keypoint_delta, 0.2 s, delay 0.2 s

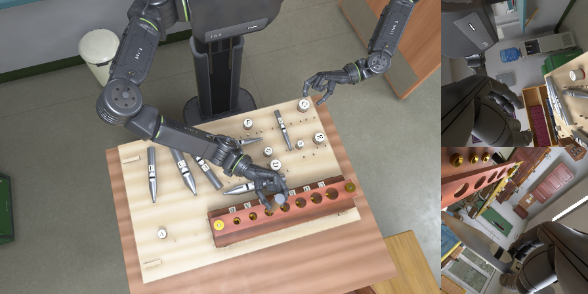R 137 866 146, 27 1 -96, 96 -1 27, 20, tips 12 22 104, 20 54 106, 5 55 105, -8 36 47, -18 35 43. L 280 917 482, -53 47 -71, 85 23 -48, 34, tips 12 -16 104, 20 -62 106, 5 -63 105, -8 -34 56, -18 -33 50. Base. Camera 1133, -1 94 33, 100 1 0

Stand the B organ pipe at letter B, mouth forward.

R500500500514499504485500496t502519494i499490497m499492497r500500500l501499501 L501518489462493516479513542t500500500i500500500m500500500r500500499l500500500 B500500500
